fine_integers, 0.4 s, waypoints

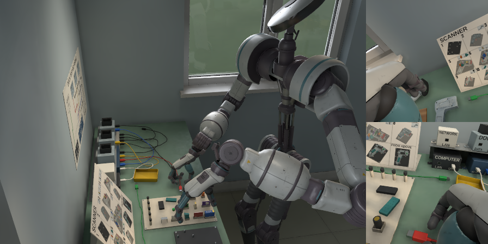R 417 -210 741, 15 38 -91, 89 -45 -4, 13, tips 24 35 133, 26 81 135, 9 55 92. L 604 273 1053, 0 0 -100, -100 0 0, 119, tips 21 14 152, 30 -130 154, 6 -130 154. Base. Camera 1069 1058 1911, -40 -78 -49, -89 46 1
41651,-20961,74125,-24343,-14806,-4906,1256,2416,3496,13274,2580,8131,13506,897,5453,9226,60407,27316,105271,-22214,22212,3,11900,2138,1350,15194,2993,-12959,15360,581,-13011,15448,0,0,0

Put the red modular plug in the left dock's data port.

42889,-20136,72345,-24492,-14605,-4942,1253,2426,3467,13284,2575,8130,13500,898,5442,9177,60368,27296,105138,-22216,22215,1,11900,2133,1347,15195,2996,-12955,15362,581,-13006,15449,25,2,6
